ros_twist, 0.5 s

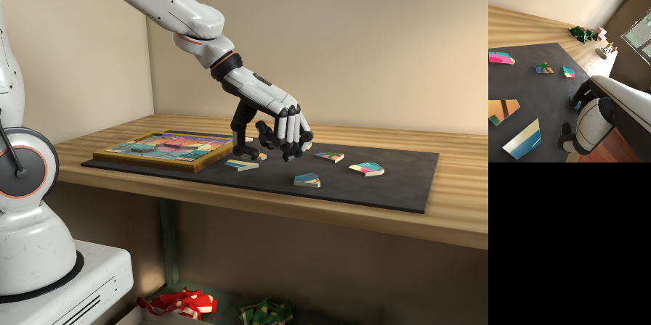R 439 -268 41, -1 2 -100, 23 -97 -2, 27, tips 23 33 155, 24 101 157, 9 62 105, -14 57 94, -30 55 84. Camera -385 -569 309, 88 38 -29, 39 -92 -3

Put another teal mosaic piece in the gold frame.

twist: {linear: {x: -0.009, y: -0.136, z: -0.019}, angular: {x: 0.01, y: -0.02, z: 0.12}}
gripper: {position: 0.027}
thumb: {thumb_x: 0.000, thumb_y: 0.000, thumb_z: 0.000}
index: {index_x: 0.000, index_y: 0.000, index_z: 0.000}
middle: {middle_x: 0.000, middle_y: 0.000, middle_z: 0.000}
ring: {ring_x: 0.000, ring_y: 0.000, ring_z: 0.000}
little: {little_x: 0.000, little_y: 0.000, little_z: 0.000}
